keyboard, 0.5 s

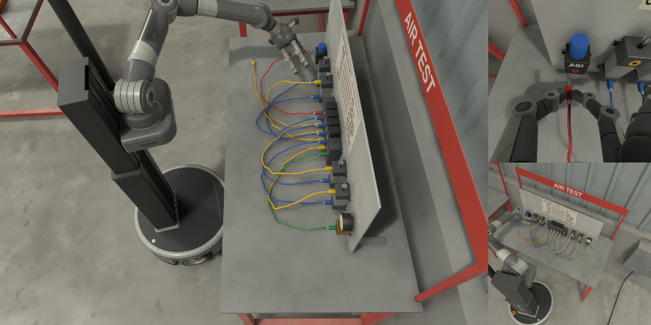R 159 1231 1297, 65 76 3, 4 0 -100, 7, tips 0 -18 175, 30 126 155, 0 12 177, -30 126 155. Base. Camera 1368, -7 87 49, 100 8 0

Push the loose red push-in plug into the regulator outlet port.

> d21 f25 s9 e6 x7
